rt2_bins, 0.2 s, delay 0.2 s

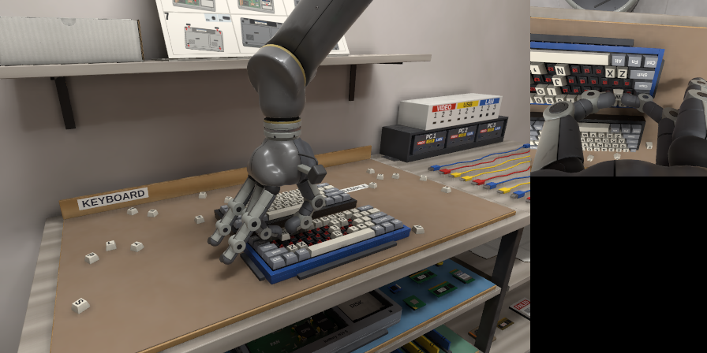R 525 -72 50, -1 0 -100, 39 92 0, 8, tips 0 -17 158, 30 117 164, 0 14 160, -30 117 164. Base. Camera 203 349 352, 61 -71 -35, -76 -65 -2

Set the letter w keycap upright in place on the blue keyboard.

0 128 128 127 128 128 128 255 128 128 128 128 128 128 128 128 128 128 128 128 128 128 128
